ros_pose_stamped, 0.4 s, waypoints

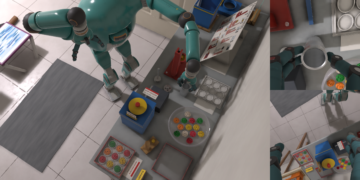R 336 -283 448, 0 0 -100, 0 100 0, 126, tips 0 -75 146, 12 74 147, -12 74 147. L 650 134 92, 0 0 -100, 97 23 0, 45, tips 0 31 146, 12 -31 147, -12 -31 147. Base. Camera 1050 -473 1440, -37 23 -90, 57 82 -2
right_pose: {position: {x: 0.3363, y: -0.2831, z: 0.4476}, orientation: {x: 0.001, y: 1.000, z: 0.000, w: 0.000}}
right_gripper: {position: 0.1261}
right_thumb: {thumb_x: 0.0000, thumb_y: -0.0749, thumb_z: 0.1456}
right_index: {index_x: 0.0115, index_y: 0.0736, index_z: 0.1467}
right_middle: {middle_x: -0.0115, middle_y: 0.0736, middle_z: 0.1467}
left_pose: {position: {x: 0.6498, y: 0.1344, z: 0.0924}, orientation: {x: 0.621, y: 0.784, z: 0.000, w: 0.002}}
left_gripper: {position: 0.0447}
left_thumb: {thumb_x: 0.0000, thumb_y: 0.0311, thumb_z: 0.1458}
left_index: {index_x: 0.0115, index_y: -0.0307, index_z: 0.1470}
left_middle: {middle_x: -0.0115, middle_y: -0.0308, middle_z: 0.1470}
base: {forward: 0.0000, left: 0.0000, turn_left: 0.000}

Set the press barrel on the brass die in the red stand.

left_pose: {position: {x: 0.6499, y: 0.1345, z: 0.0941}, orientation: {x: 0.621, y: 0.784, z: 0.000, w: 0.002}}
left_gripper: {position: 0.0265}
left_thumb: {thumb_x: 0.0000, thumb_y: 0.0132, thumb_z: 0.1408}
left_index: {index_x: 0.0115, index_y: -0.0157, index_z: 0.1436}
left_middle: {middle_x: -0.0115, middle_y: -0.0158, middle_z: 0.1437}
